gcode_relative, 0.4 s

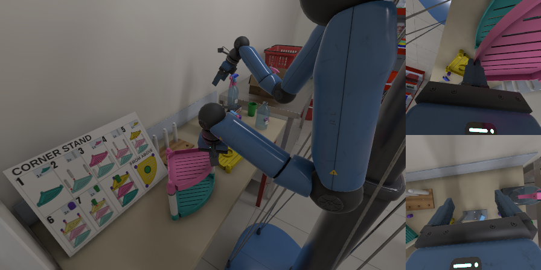R 582 -347 1125, 50 3 -86, 5 -100 0, 94. L 323 130 1010, 13 -34 -93, 92 38 -1, 3. Base. Camera 55 606 1460, 47 -70 -54, -83 -56 0

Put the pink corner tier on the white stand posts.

T2 G91 G1 X0.5 Y-0.4 Z-10.2 A0.0 B0.0 C0.0 S0.0
